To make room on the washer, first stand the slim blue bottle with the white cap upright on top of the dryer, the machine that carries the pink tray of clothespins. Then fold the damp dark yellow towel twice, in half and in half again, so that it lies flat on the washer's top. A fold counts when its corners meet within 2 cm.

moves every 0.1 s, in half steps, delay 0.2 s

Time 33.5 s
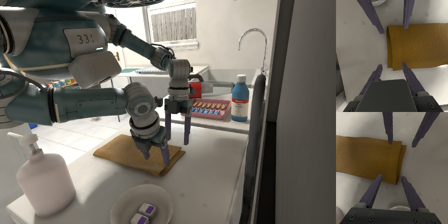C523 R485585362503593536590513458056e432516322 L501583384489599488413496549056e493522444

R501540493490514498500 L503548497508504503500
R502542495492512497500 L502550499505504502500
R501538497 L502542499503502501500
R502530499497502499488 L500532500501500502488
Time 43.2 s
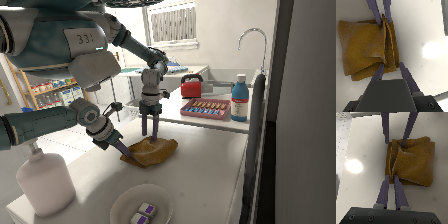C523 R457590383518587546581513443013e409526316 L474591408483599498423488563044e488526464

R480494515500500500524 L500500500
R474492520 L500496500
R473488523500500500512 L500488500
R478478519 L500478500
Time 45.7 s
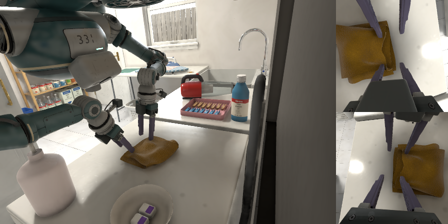C523 R455590392519587546582513444046e410530320 L471590409483599498423488563044e487526465

R494458496e507482486 L500464504
R494470496 L500474500
hold
hold
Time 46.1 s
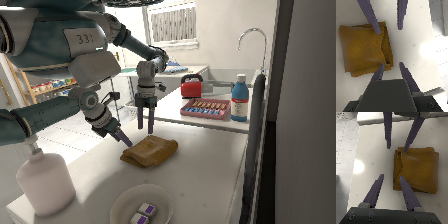C523 R454583391519587546581512443046e411527318 L471584410484599498423488563044e488524467

hold
R503516503 L476508500
R507530506 L455516498
R504536505 L461526500
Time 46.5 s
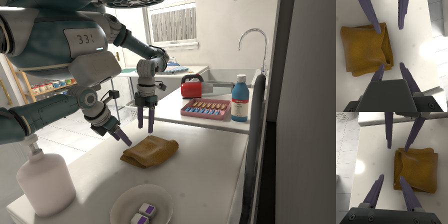C523 R455584391519587546582513443046e411528318 L469584410484599498423488563044e488525466

R503530501 L485532500
R502520499 L501528502
R500510500 L504518505
L509508511
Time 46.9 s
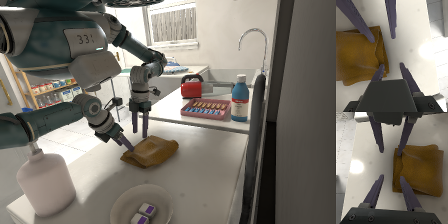C523 R455590392518587546581513444046e411530320 L464590410483599499423488563044e486528466

R500502500 L513502520
L515500524
L514500522
L513500520
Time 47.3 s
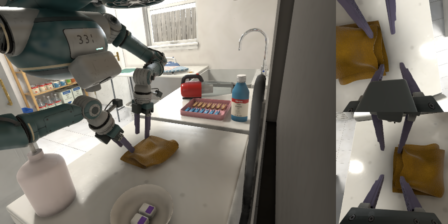C523 R455590392519587546582513444046e411530320 L467591414483599498423488563044e485526469

R500500500 L510498517
R500490500 L507490512
R499480498 L505478507
R497464497 L504466505
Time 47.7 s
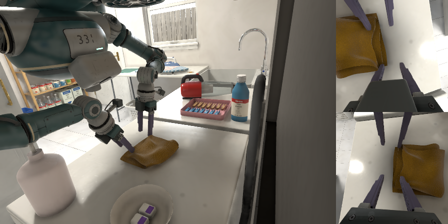C523 R455590392519587546582513443046e411530320 L469590417483599498423488563044e486523473

R494456496 L499460503
R497468497 L498472501
hold
hold
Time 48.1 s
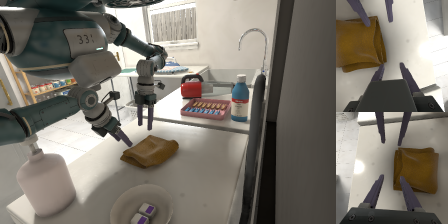C523 R454582391519587546582513443046e411528318 L469583418484599498423488563044e487521474

hold
R503518503 L502504471
R506534504 L506508445
R505538502 L504516446
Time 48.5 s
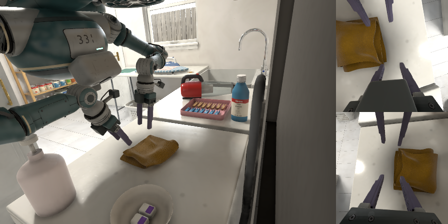C523 R455583392519587546581513443046e411528318 L469583416483599498423488563044e487522472

R501532502 L501522469
R500520500 L499524494
R500510500 L499522507
L497518517
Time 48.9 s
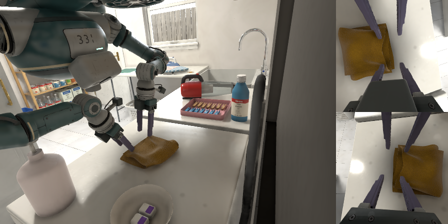C523 R455590392518587546582513444046e411530320 L470587409483599499423488563044e488526465

L495512518
R500502500 L494506516
R500500500 L496500515
R500490500 L497490512
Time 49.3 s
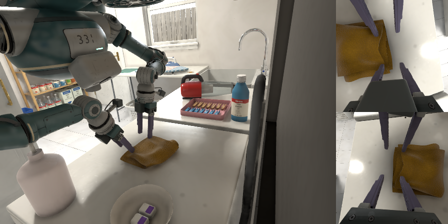C523 R455590392519587546582513443046e411530320 L469590412483599498423488563044e486526468

R499476498498500501534 L498476510500500500536
R499464483 L503464507
R497454464500500500500 L510454507
R494448437 L520440511
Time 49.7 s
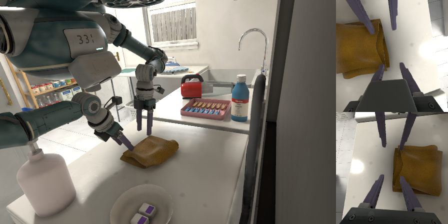C523 R455586391518587546581513443049e411529319 L469586414484599498423488563044e487524470

R489448420 L528430518
R489456422 L529436520
R492466438 L523452516
R496482467 L513474510
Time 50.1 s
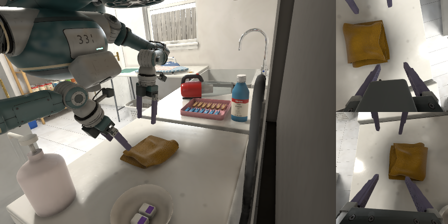C523 R453576376519587546581512443080e403518309 L473573417484599498423489563075e490517473

hold
R500500500 L501500502
hold
hold
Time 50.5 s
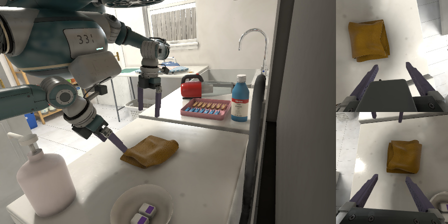C523 R453574372518587546582513443080e401515307 L475570418483599498423488563080e491515475

hold
hold
hold
hold
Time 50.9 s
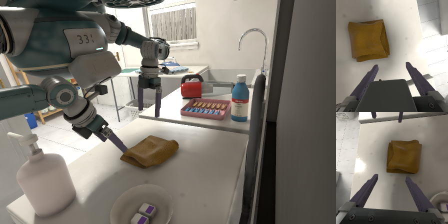C523 R453574372518587546581513443080e401515307 L475570419483599498423488563080e491515475

hold
hold
hold
hold
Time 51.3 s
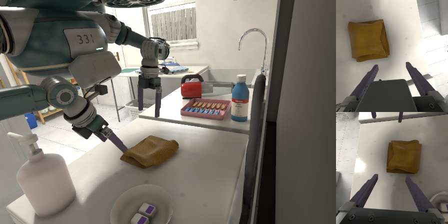C523 R453574372518587546581513443080e401515307 L475570419483599498423488563080e491515475

done
